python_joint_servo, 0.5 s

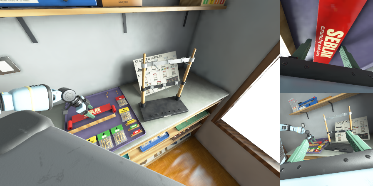R joints -4 46 29 109 146 -69 106, 362 -366 293, 40 90 18, 91 -40 -1, 101. L joints 80 85 -99 98 96 -44 -34, 391 491 24, 25 -22 -94, 67 75 0, 77. Torso joints 503. Base. Head 21 42. Camera 111 30 585, 69 26 -67, 35 -94 0
right.servo_j([-0.075, 0.810, 0.504, 1.896, 2.546, -1.204, 1.846])
right.gripper.move(0.101)
left.servo_j([1.404, 1.477, -1.721, 1.717, 1.667, -0.771, -0.589])
left.gripper.move(0.077)
torso.move(0.503)
base.move(0.000, 0.000, 0.000)
head.move(0.362, 0.734)

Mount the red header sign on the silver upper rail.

left.servo_j([1.395, 1.467, -1.724, 1.707, 1.671, -0.757, -0.593])
